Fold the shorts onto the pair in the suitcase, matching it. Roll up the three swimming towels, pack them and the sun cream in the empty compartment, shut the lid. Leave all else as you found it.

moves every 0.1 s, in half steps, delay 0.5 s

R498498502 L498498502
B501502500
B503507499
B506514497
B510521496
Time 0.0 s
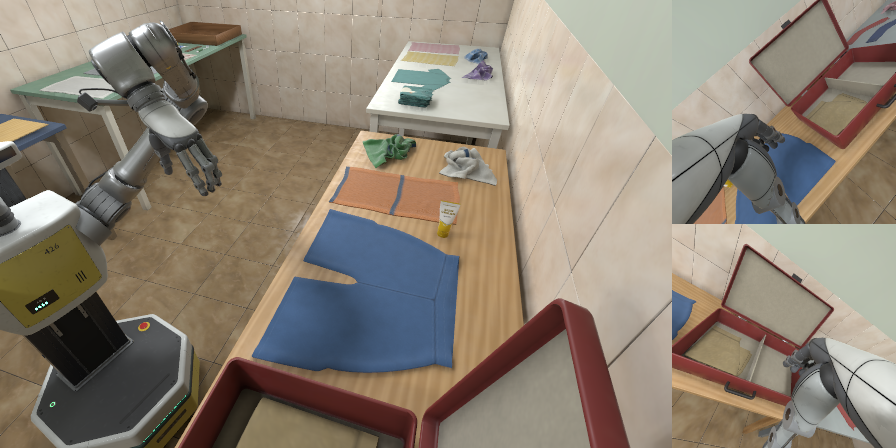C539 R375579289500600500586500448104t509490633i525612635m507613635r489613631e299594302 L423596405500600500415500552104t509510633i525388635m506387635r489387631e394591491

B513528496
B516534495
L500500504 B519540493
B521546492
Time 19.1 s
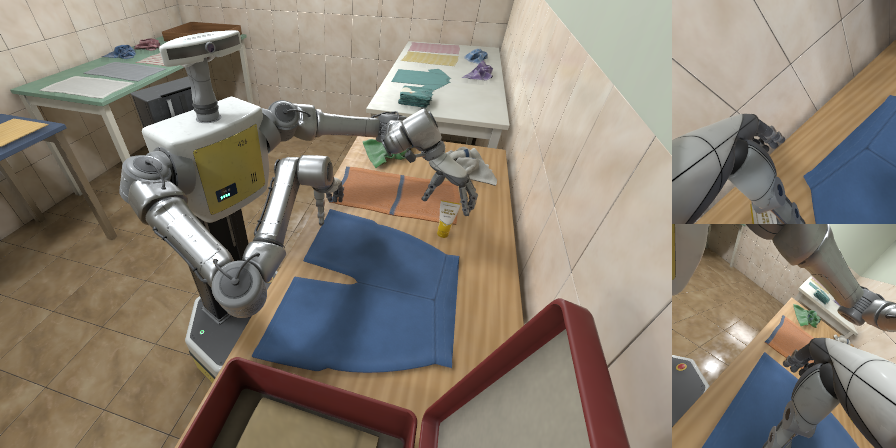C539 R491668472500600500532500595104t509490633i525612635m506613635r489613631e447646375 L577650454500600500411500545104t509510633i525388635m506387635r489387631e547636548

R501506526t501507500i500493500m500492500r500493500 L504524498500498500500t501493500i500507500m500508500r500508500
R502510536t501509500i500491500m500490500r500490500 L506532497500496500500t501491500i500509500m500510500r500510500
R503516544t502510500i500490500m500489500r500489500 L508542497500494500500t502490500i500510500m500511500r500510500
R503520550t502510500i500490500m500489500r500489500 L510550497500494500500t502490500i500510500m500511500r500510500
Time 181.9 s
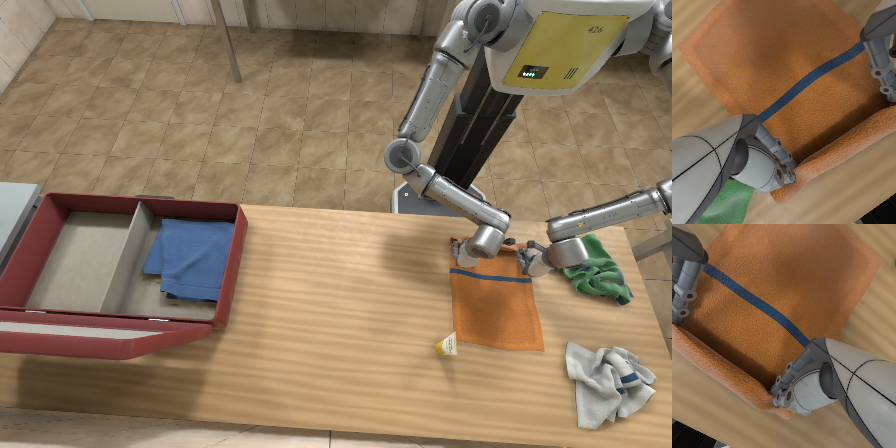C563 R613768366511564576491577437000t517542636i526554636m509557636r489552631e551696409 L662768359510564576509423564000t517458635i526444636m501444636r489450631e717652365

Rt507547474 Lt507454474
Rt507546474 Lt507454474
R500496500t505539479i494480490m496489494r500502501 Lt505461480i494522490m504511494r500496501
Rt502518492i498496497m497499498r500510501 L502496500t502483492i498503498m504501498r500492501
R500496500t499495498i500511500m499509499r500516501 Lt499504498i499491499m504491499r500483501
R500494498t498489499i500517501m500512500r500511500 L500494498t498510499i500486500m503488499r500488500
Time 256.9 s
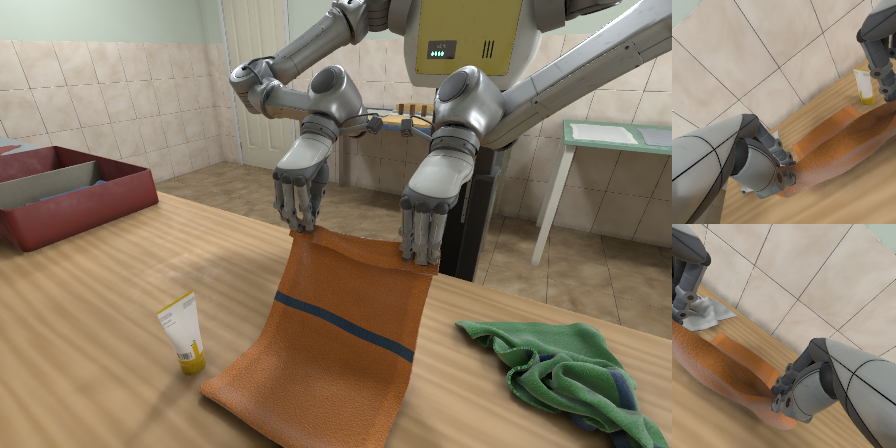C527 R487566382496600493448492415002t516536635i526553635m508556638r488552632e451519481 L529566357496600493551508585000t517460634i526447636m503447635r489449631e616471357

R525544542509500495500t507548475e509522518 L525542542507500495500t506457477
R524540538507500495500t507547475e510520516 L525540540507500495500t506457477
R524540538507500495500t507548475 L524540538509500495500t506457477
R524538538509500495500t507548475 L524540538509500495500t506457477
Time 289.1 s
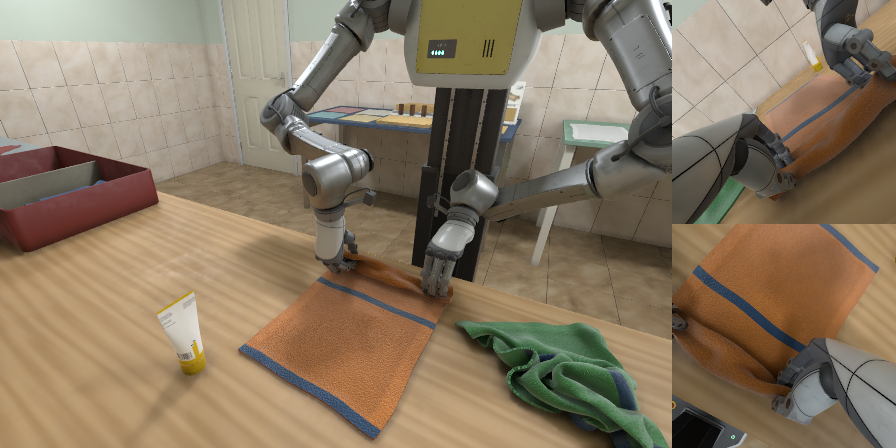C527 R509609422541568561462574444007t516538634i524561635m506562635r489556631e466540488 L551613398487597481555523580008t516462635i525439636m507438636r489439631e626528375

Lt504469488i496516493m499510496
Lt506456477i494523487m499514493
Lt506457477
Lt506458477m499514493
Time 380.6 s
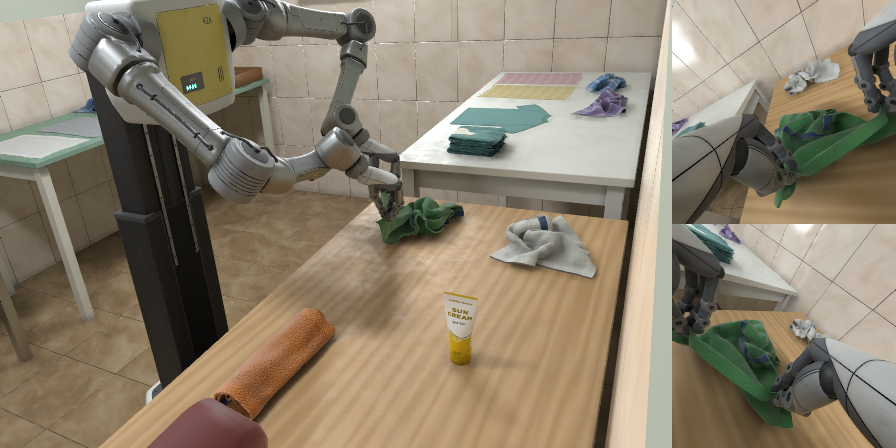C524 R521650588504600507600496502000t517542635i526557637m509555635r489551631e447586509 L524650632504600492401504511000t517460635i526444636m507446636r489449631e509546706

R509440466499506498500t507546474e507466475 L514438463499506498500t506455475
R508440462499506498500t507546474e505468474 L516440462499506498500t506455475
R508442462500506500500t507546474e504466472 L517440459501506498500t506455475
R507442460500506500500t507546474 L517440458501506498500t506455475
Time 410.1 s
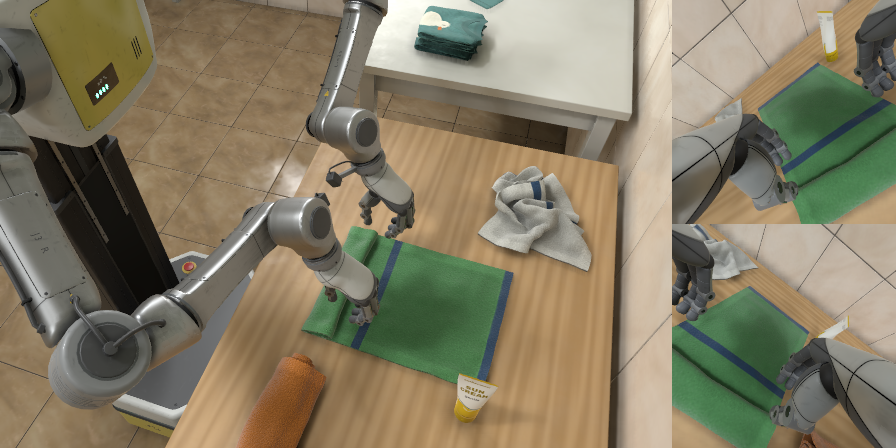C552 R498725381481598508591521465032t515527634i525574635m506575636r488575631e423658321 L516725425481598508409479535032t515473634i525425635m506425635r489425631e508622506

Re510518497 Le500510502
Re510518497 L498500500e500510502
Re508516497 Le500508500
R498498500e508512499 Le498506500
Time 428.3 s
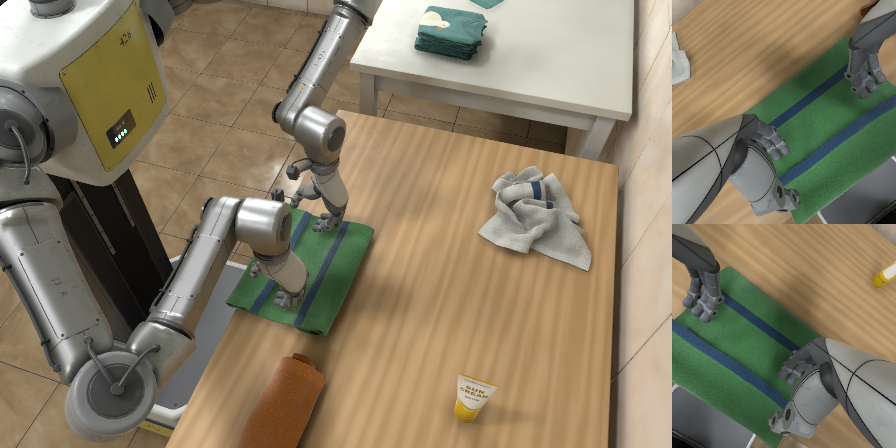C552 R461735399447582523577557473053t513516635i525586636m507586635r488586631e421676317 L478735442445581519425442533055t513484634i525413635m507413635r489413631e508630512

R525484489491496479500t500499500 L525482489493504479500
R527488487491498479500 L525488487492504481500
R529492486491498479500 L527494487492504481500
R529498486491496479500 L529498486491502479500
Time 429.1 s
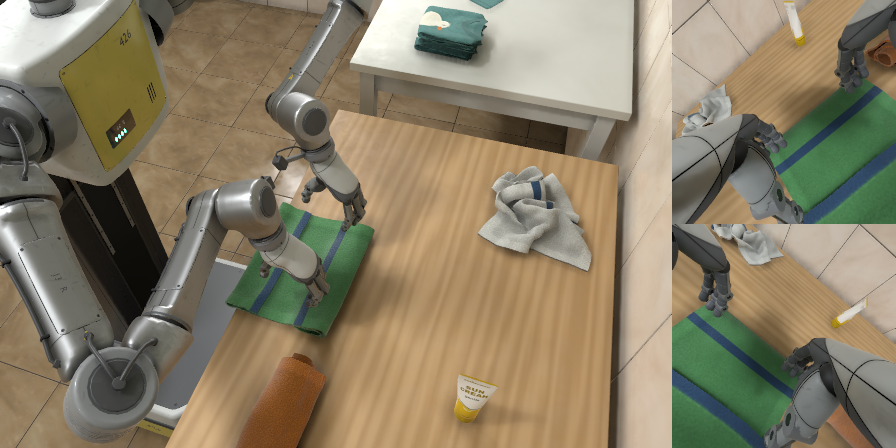C552 R472727394474596508592527471083t511501634i525601635m507601636r488601631e423672316 L489727436475596511413472542083t510499634i525400635m507399635r488399631e508628514

R511500495497498492500 L511498495495500493500
R506498497499500494500 L506498497498500496500
Re502494500
R498498502
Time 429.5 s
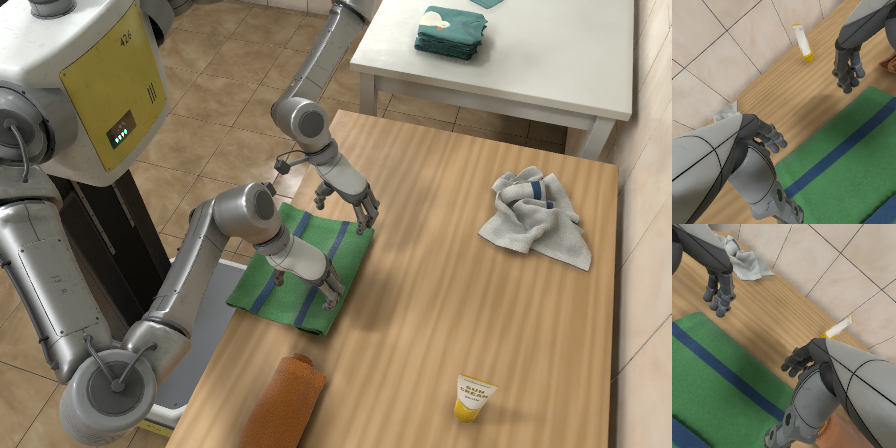C552 R480727390488599503595512473083t511501634i525601635m507601636r488601631e422673315 L497727433489599506411488545083t510499634i525400635m507399635r488399631e508631514

hold
Rt500502500i500497500m500499500r500498500 L498500502t500499500i499502500m500502500r500502500
R498506500t500503501r500497500 L498506502500500498500i499501500m499500500r500503500
R498514500498500498500t500513501i499493501m500496500 L498514500t500490501i499506501m500503500
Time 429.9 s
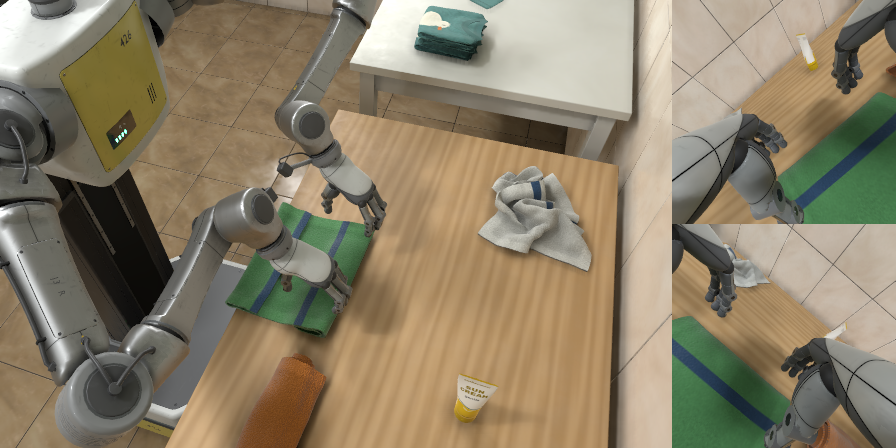C552 R483727388495600501596505474083t511501634i525601635m507601636r488601631e420674315 L500727431495600502411495546083t510499634i525400635m507399635r488399631e508633515

R498522500498500496500t500502500i500499500m500498500 L498522498498500496500t500499500i500501500m500501500
R498530498499500494500t500506500i500495501m500498500 L498530498495502495500t500499500i500501500
R498538498499502494500t499495499i500502500 L500538498497502494500t500490500i500506500m500504500e499538494
R498544500499502494500 L500544500498500496500t500501500i500499500m500501500e499536490
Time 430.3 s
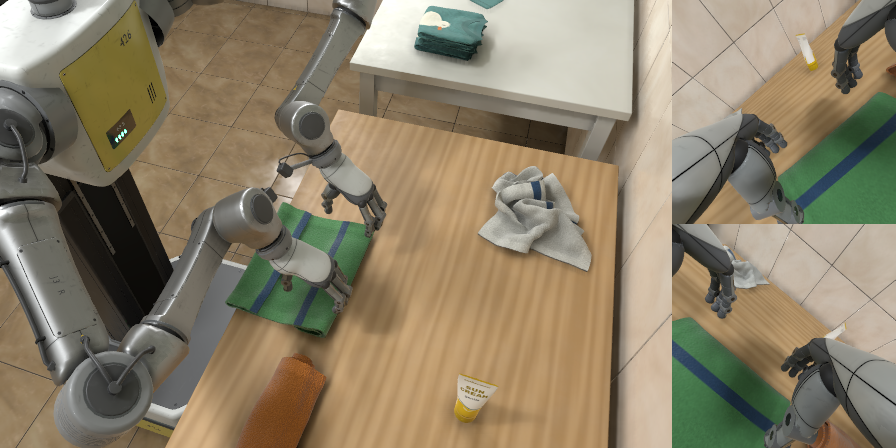C552 R483727389495600501596505473083t511501634i525600635m507601636r488601631e421673315 L500727431495600502411495546083t510499634i525400635m507399635r488399631e508633515

R500542498 L500542500t500497500i500501500m500502500
R500534500 L500534500t499506499i501496500m500499500
R500524502 L500524502
R500516500 L500516502
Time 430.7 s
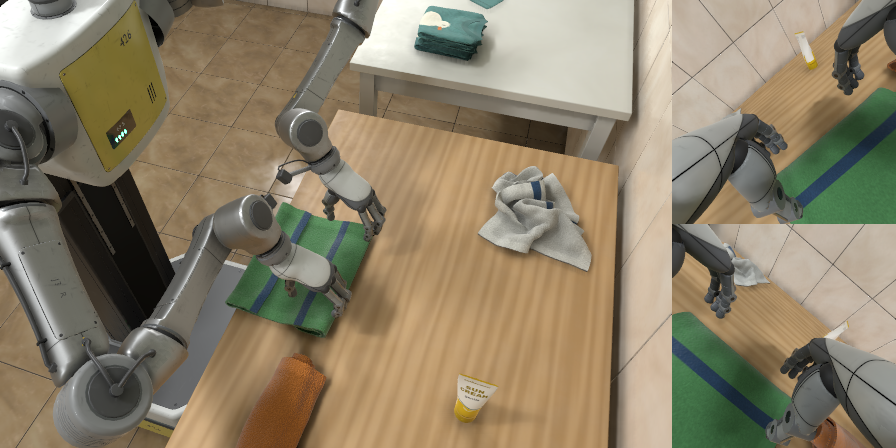C552 R483732388498600500596502474073t512508634i525596636m507598636r488599631e419676316 L500732430498600501412498547077t511495634i524403636m507401635r489402631e508639515

R498508500
hold
L498498500
hold
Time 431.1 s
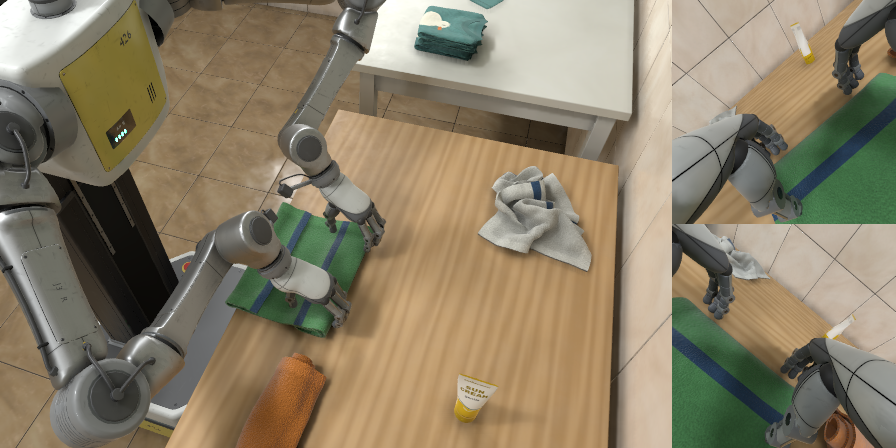C552 R484741388500600500596500473076t511505634i525597636m507597636r488599631e416682317 L500741430500600500412500547072t512492634i525404636m507403635r489402631e507646513

Rt500502500m500498500r500498500 Lt500498500m500502500r500502500
Rt501505500i500497500m500495500r500495500 Lt501494500i500503499m500505500r500505500
Lr500505500
Rt501505500i500497500m500495500r500495500 Lt501495500i500504500m500505500r500505500
Rt501505500i500497500m500495500r500495500 Lt501495500i500505500m500505500r500505500
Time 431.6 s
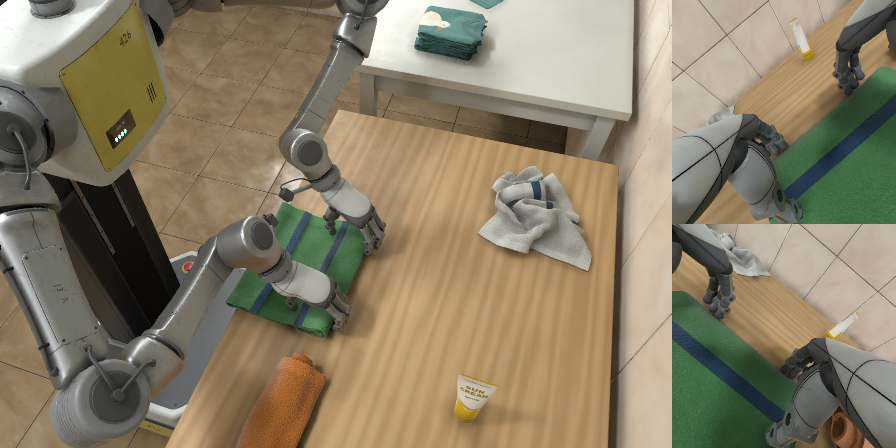C552 R484744388500600500596500473077t511504634i525597636m507597636r488599631e415683318 L501744430500600500412500547077t511496634i525403636m507403635r489402631e507648513

Ri500496500m500495500r500495500 Lt501495500i500506500m500505500r500505500
Rt501505500m500495500r500495500 Lt501495500i500505500m500505500r500505500
Ri500496500m500495500r500495500 Lt501496500i500505500m500505500r500505500
Rt501504501i500496500m500495500r500495500 Lt501496500i500505500m500505500r500505500
Rt501504501i500496500m500494500r500495500 Lt501496500i500505500m500505500r500505500
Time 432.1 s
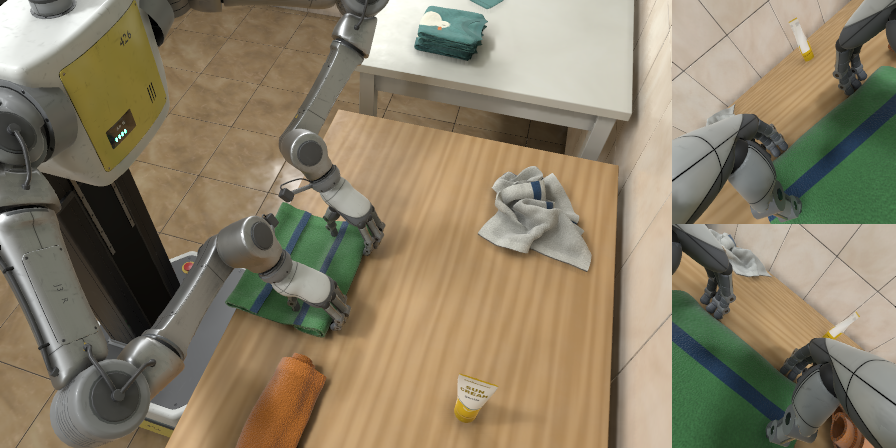C552 R484744388500600500596500473068t512509634i525595636m507592636r488593631e415683318 L501744430500600500412500547067t512490634i525406635m507408635r489407631e507648513

Rt501504500i500496500m500494500r500495500 Li500505500m500505500r500505500
Rt501504500i500495500m500494500r500495500 Lt501497500i500505500m500505500r500505500
Rt501505500i500495500m500494500r500495500 Lt500497500i500505500m500505500r500505500
Ri500495500m500494500r500495500 Lt501497500i500505500m500505500r500505500
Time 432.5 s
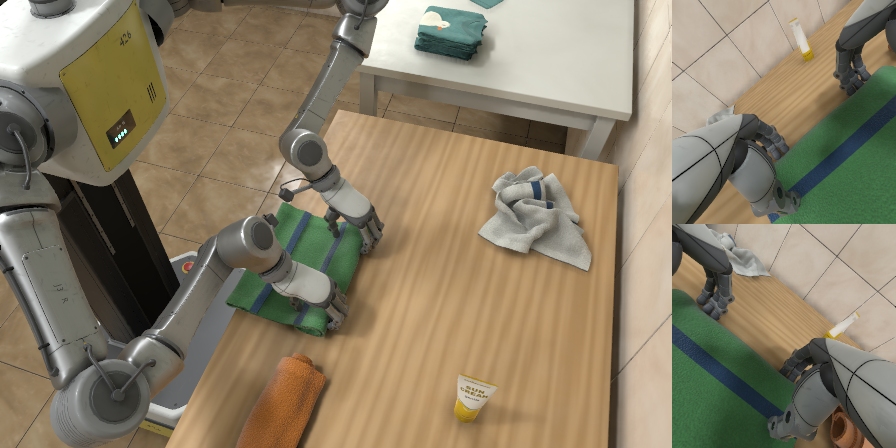C552 R484744388500600500596500473057t513515634i525591636m507586636r488587631e415683318 L501744430500600500412500547055t513484634i525412635m507414635r489413631e507648513

Rt501505500i500494500m500494500r500495500 Lt501497500i500505500m500505500r500505500
Rt501505500i500494500m500494500r500495500 Lt501496500i500505500m500505500r500505500
Rt501505500i500494500m500494500r500495500 Li500505500m500505500r500505500
Rt501506500i500494500m500494500r500495500 Lt501496500i500505500m500505500r500505500
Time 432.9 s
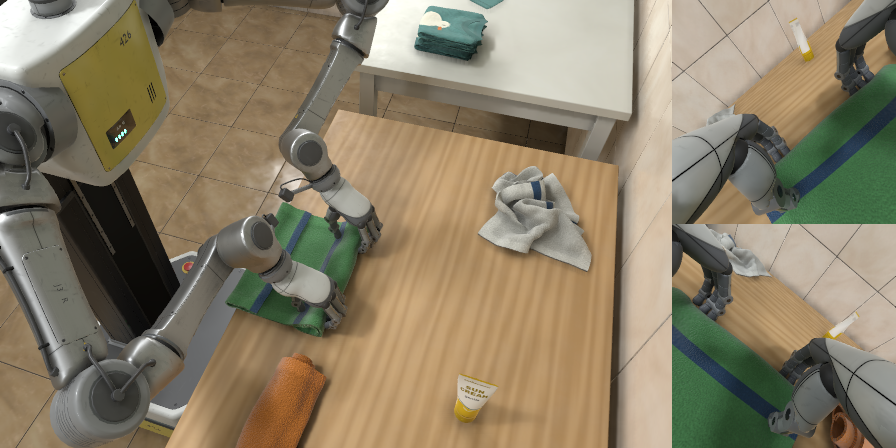C552 R484744388500600500596500473048t513519634i525586636m507580636r489582631e415683318 L501744430500600500412500547046t513481634i525418635m507419635r489419631e507648513

Rt501506500i500494500m500494500r500495500 Lt501496500i500505500m500505500r500505500
Rt501506500i500494500m500494500r500495500 Li500505500m500505500r500505500
Rt501506499i500493499m500493499r500495500 Lt501496500i499505500m500506500r500505500
Rt501507499i500493499m500493499r500495500 Lt501496501i499505500m500506500r500505500
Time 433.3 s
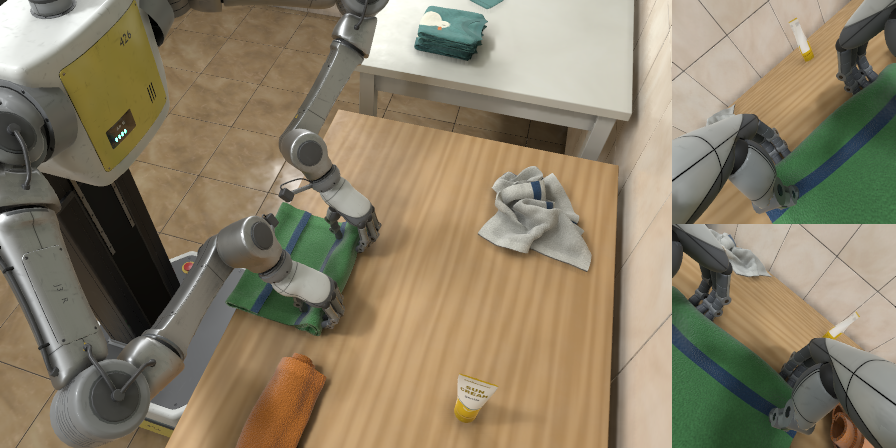C552 R484744388500600500596500473036t514523635i525579636m507573636r489575631e415683318 L501744430500600500412500547037t514478634i525424635m507426635r489425631e507648513

Ri500494500m500493499r500495500 Lt501495500i500506500m500506499r500505500
Rt501504500i500495500m500493499r500495500 Lt501494500i500506500m500507499r500505500
Rt500502500i500495500m500492499r500494500 Lt501492499i500506499m500507499r500505500
Ri500493499m499497498r500494500 Li500507500r500505500
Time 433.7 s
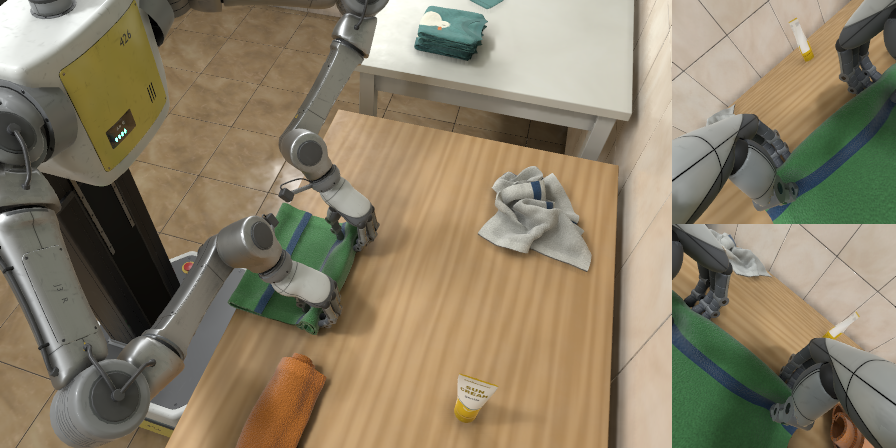C552 R484744388500600500596500473022t515529635i525571636m507565636r489568631e415683318 L501744430500600500412500547027t515474634i525430635m507432636r489432631e507648513

Ri500493499m499498498r500494500 Lt501497499i500507499m500507499r500505500
Ri500493499r500494499 Li500507499m500507499r500505500
Rt501504499i499493499r500494499 Li499508499m500508499r500506500
Ri499493499 Li499507499m499507499
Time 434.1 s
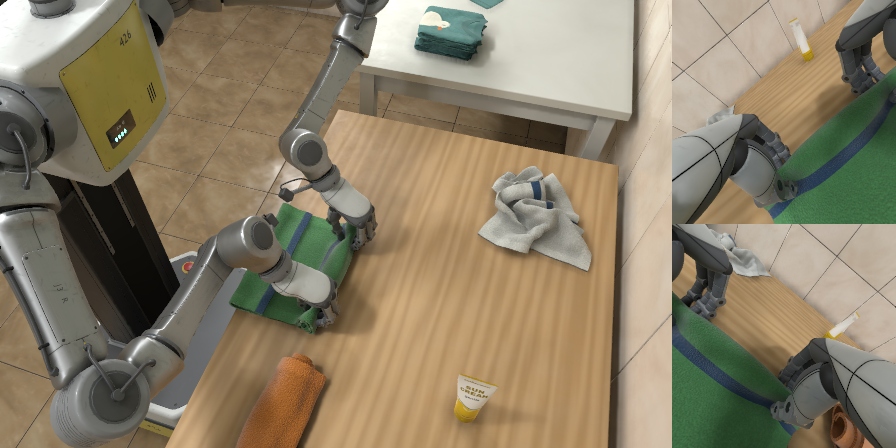C552 R484744388500600500596500473016t515530635i525565636m507561637r489562632e415683318 L501744430500600500412500547019t515472635i525436636m507438636r489438631e507648513

Ri499492499 Lm499504498
Rt502515497i499493498m500497499r500499500 Lt503477495i497510496m499508496
Rt504532490i496485493m500492496r500499500 Lt505461487i495518491m499512493
Rt506547481i494479489m499487494 Lt507451478i494524487m499516491
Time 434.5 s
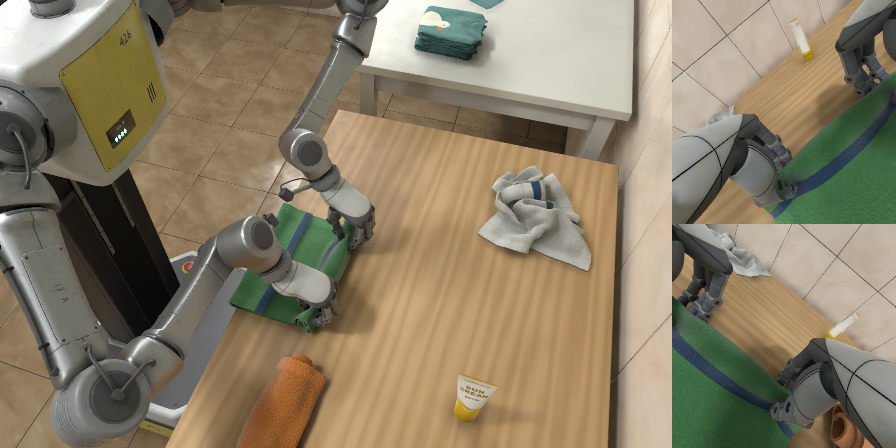C552 R484744388500600500596500473015t515529636i526560636m506560636r489556632e415683318 L501743430500600500412500547015t515472635i526441636m507442637r489444632e507648513

Rt507550477i494477487m499485493r500498499 Lt506453478i493525487m498517491
Rt507549477i494476487 Lt506455478
Rt507547476m499484492 Lt506456479i493526487
Rt507547477i492473487 Lt506455478i492526486
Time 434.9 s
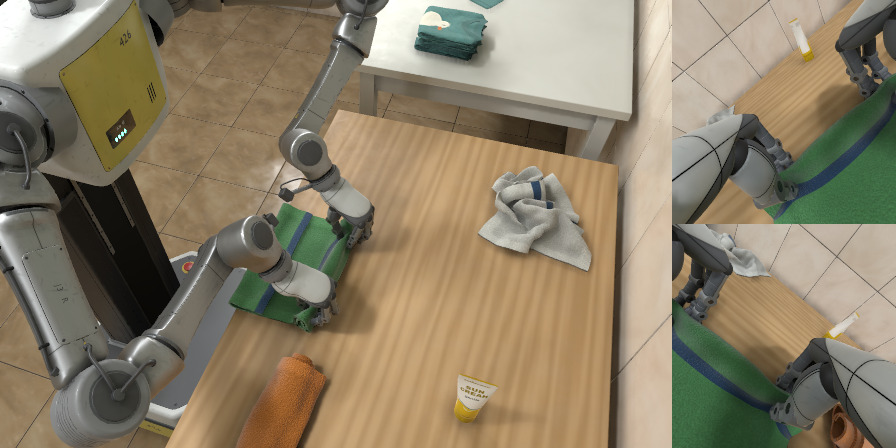C552 R484744388500600500596500473013t515528635i526556636m506559636r488553632e416683318 L501743430500600500412500547012t515473635i525445636m507445637r489448632e507648513

Rt507547476 Lt506455478
Rt507547476i492472486 Lt506454478i492526486
Rt507548476m504485492 Lt506454478
Rt507548476 Lt506454478
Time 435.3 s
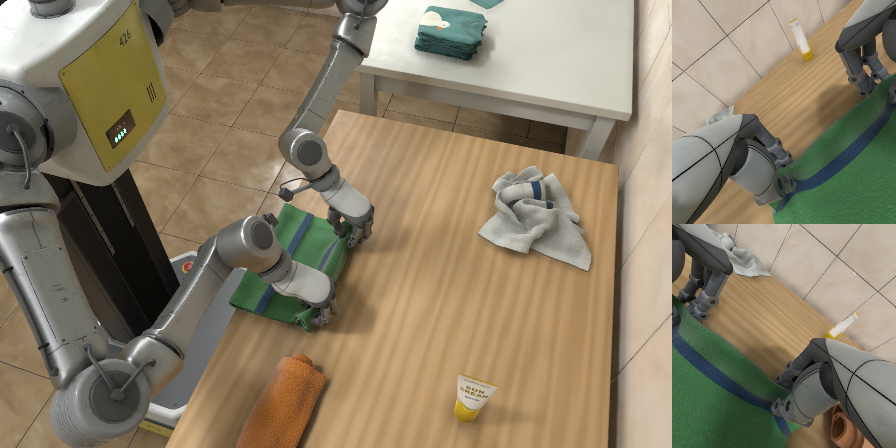C552 R484744388500600500596500473008t516533635i526557636m507559636r488554632e415683318 L501743430500600500412500547006t516467634i526445636m507445637r489448632e507648513

Rt507548476m503484492 Lt506454478
R498498500t507548476i492472486 Lt506454478
Rt507548476 L500500502t506454478
R500496500t507548476m499483492 L500498502t506454477
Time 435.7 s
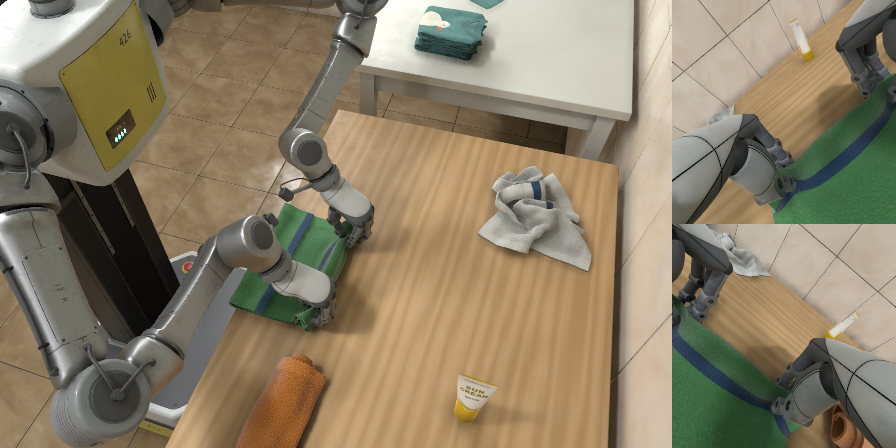C552 R484744388500600500596500473007t516533635i526556636m501558636r488553632e416683318 L501743430500600500412500547006t516467634i526446636m507445637r489448632e507648513

Rt507548476 L498498500t506454477
R498496500t507548476 L498496500t506454477
R498494500t507548476 Lt506455478
R498494500t507548476 L498496502t506455478
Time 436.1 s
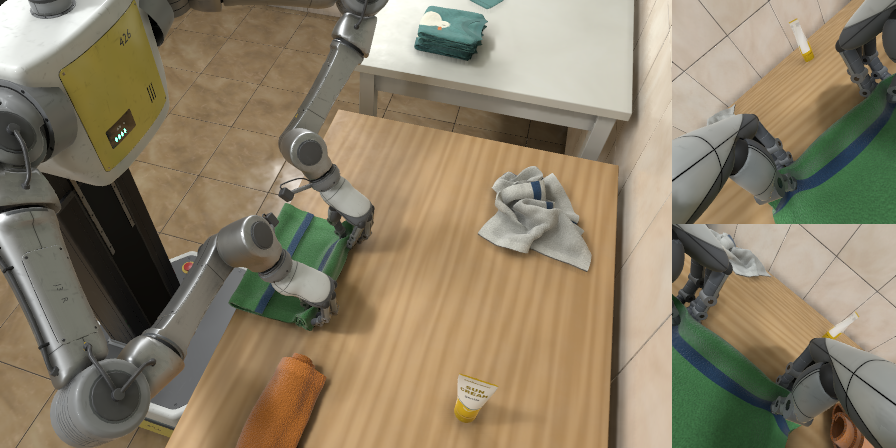C552 R484743388500600500596500472007t516534635i526556636m507558636r488554632e416683318 L501743430500600500412500547005t516467634i526446636m507445637r489448632e507648513

Rt507548476 Lt506455478
R498496500t507548476 L498496502t506455478
R498494500t507548476 Lt506455478
Rt507548476 L500496500t506455478
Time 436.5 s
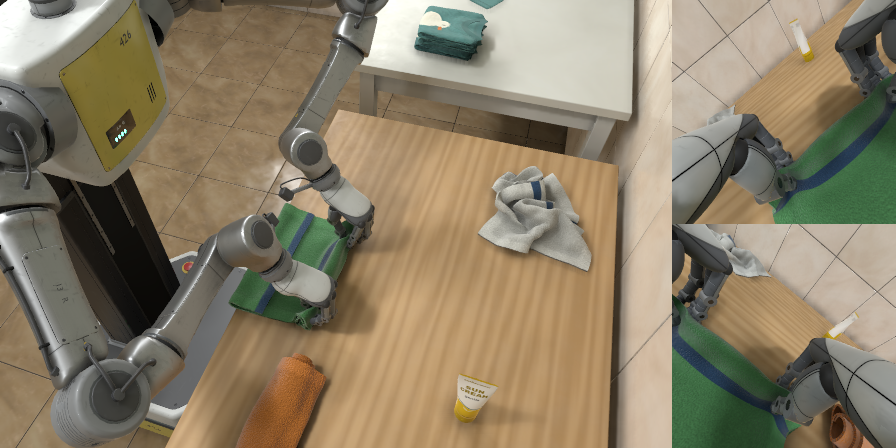C552 R484743388500600500596500473006t516534635i526556636m501557636r488552631e416683318 L501743430500600500412500547005t516467634i526446636m507445637r489447632e507647513

R498496502t507548476 L500496500t506455478
R498496500t507548476 L498496502t506455478
R498496500t507548476 L498496502t506455478
R498496500t507548476 L498496502t506455478
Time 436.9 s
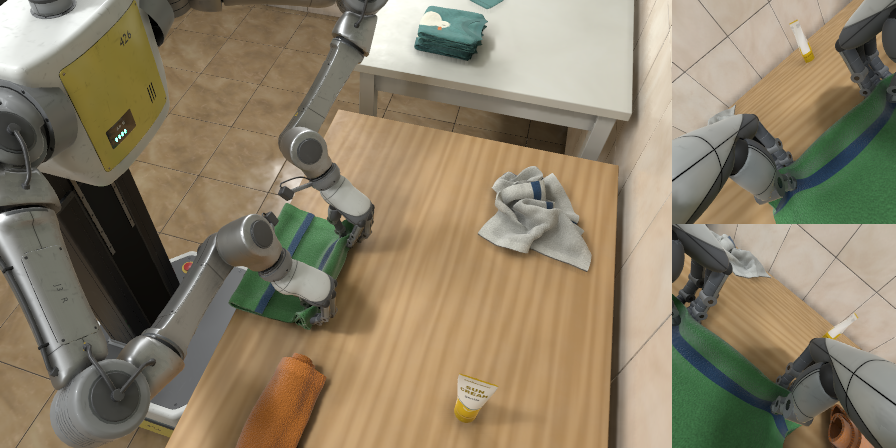C552 R484742388500600500596500473006t516534635i526556636m501557636r488552631e416683317 L501742430500600500412500547005t516466634i526446636m507445637r489447632e507647513

R498496500t507548476 L498496502t506455478
R498494500t507548476 L498496502t506455478
Rt507548476 L498496500t506455478
R500496500t507548476e506492499 L500496500t506455478
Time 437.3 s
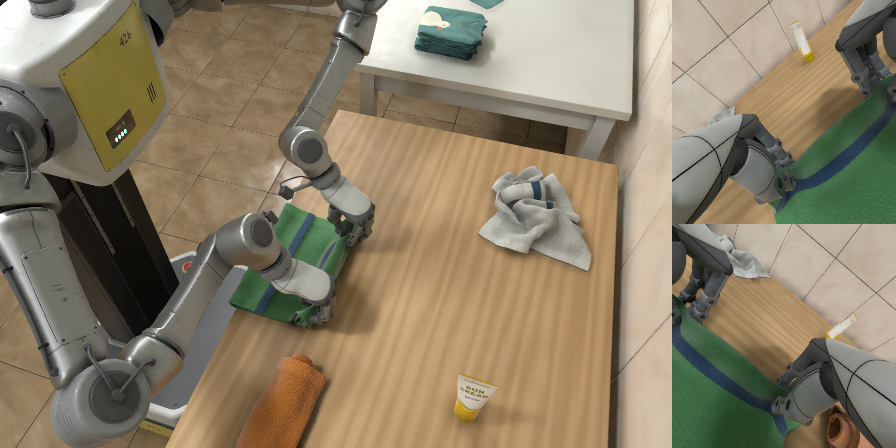C552 R484742388500600500596500473006t516534635i526556636m501557636r488552631e416682317 L501742430500600500412500547005t516466634i526446636m507445637r489447632e507647514

R500496500t507548476 L500496502t506455478
R498496502t507548476 L498496502t506455478
R496496502t507548476 L498496502t506455478
R498496500t507548476 Lt506455478
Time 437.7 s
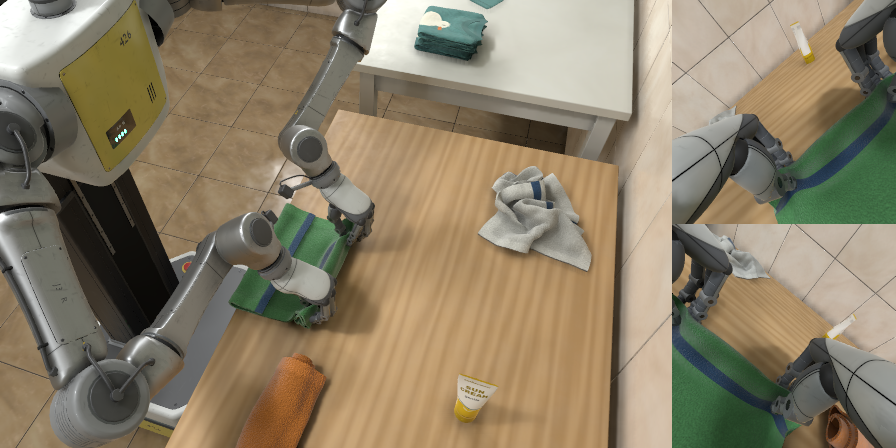C552 R484741388500600500596500473006t516534635i526556636m501557636r488552631e416682317 L501741430500600500412500547005t516466634i526446636m507445637r489447632e507646514

Rt507548476 Lt506455478
Rt507548476 L498498500t506455478
Rt507548476 Lt506455478
R498496500t507548476 L498496502t506455478
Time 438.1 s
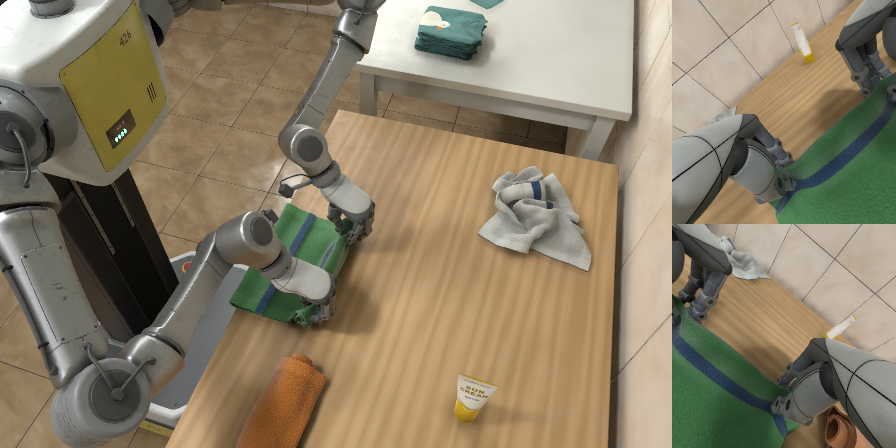C552 R484741388500600500596500473006t516534635i526556636m501557636r488552631e416681317 L501741430500600500412500547005t516466634i526446636m507445637r489447632e507646514

R500488500t507548476 L500488502t506455478
R502478500t507548476 L502478500t506455478e502480498
R506468499500498500500t507548476 L506468499t506455478e503466494
R510456497t507548476 L508458499500498500500t506455478
R515444494500498500500t507548476 L512446497t506455478
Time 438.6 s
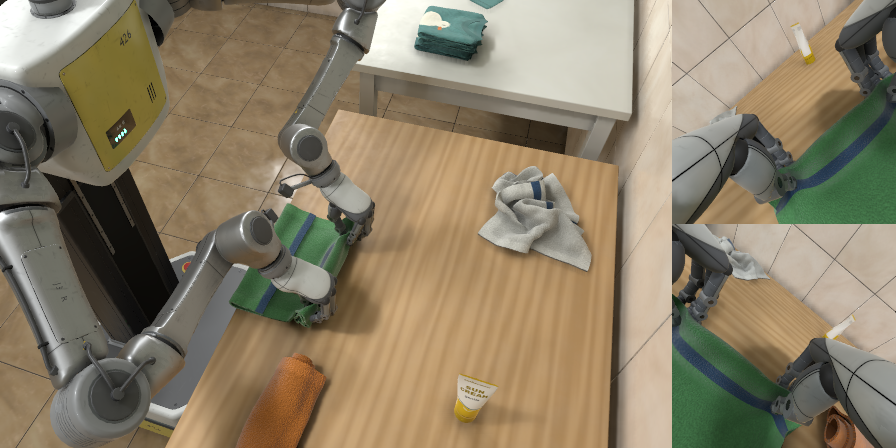C552 R484740388500600500596500473006t516534635i526556636m501557636r488552631e416681317 L501740430500600500412500547005t516466634i526446636m507445637r489447632e507646514

R519436494498498500500t507548476e521452491 L518436496500498498500t506455478
R523434493t507548476e523450493 L520434496t506455478
R525436493500498498500t507548476e519454494 L523434493t506455478
R527436493t507548476 L525436493500498498500t506455478
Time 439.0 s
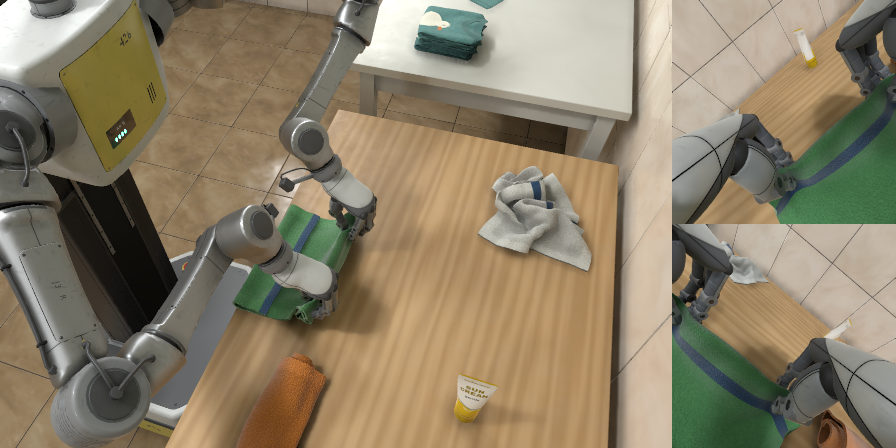C552 R485735387500600500596500473006t516534635i526556636m501557636r488552631e417679316 L502735430500600500411500546005t516466634i526446636m507445637r489447632e508641514

R529434490500498498500t507548476 L527436491t506455478
R531436490t507548476 L529436490500500498500t506455478e492448503
R533438490500500498500t507548476 L531438492500500498500t506455478e490448499
R535440490499500496500t507548476 L535440490498498498500t506455478e490452501
